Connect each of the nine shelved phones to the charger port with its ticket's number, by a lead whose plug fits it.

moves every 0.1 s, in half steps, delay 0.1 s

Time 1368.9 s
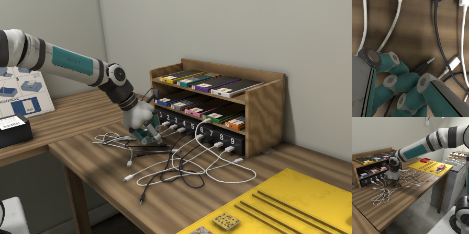C520 R477610501544589513489520403014t500483633i479507590m509511630r514501615l510490615e387517420

Rt500495500
Rt500495500
Rt500494501
Rt500494501
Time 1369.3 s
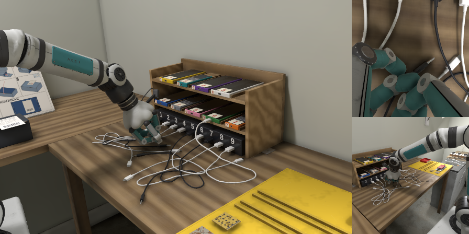C520 R477610501544589513489520403018t500477633i479507590m509511630r514501615l510490615e387517420

Rt500493501
Rt500494501
Rt500496501
Rt500498501
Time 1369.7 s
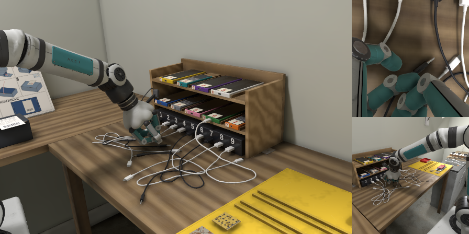C520 R477610501544589513489520403024t500468634i479507590m509511630r514501615l510490615e387517420

Rt500499501
R504502493502504501500t500499501
R510508490502506501500t500499501
R513512489t500499501
R510514490500504500500t500499502
